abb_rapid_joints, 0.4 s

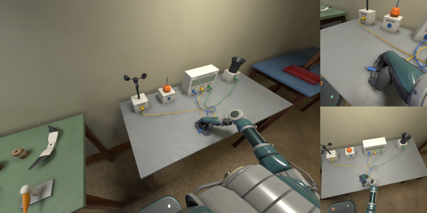R joints -19 48 22 82 98 -70 -36, 366 -415 -4, -13 50 -85, 97 25 0, 1, tips 18 34 105, 19 57 107, 7 44 72, -10 41 64, -21 39 58. Torso joints 727. Base. Head -24 48. Camera 123 -38 647, 61 -27 -74, -41 -91 0
MoveAbsJ [-19.3,47.9,21.9,82.1,98.0,-70.1,-36.2], vmax, fine, tool0;
g_MoveTo 1.1;
Set_thumb [18.2,34.3,105.2];
Set_index [19.2,56.9,106.8];
Set_middle [6.5,43.9,71.5];
Set_ring [-9.6,40.5,63.7];
Set_little [-21.0,39.3,57.8];
Set_torso [726.7];
Set_base [0.0,0.0,0.0];
Set_head [-24.0,47.9];

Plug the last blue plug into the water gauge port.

MoveAbsJ [-20.2,48.5,22.9,83.6,98.2,-70.5,-34.9], vmax, fine, tool0;
g_MoveTo 0.0;
Set_thumb [18.5,38.8,104.1];
Set_index [19.9,51.1,104.9];
Set_middle [6.5,43.9,66.9];
Set_ring [-9.5,40.5,59.5];
Set_little [-19.9,39.3,54.5];
Set_base [0.1,0.0,0.0];
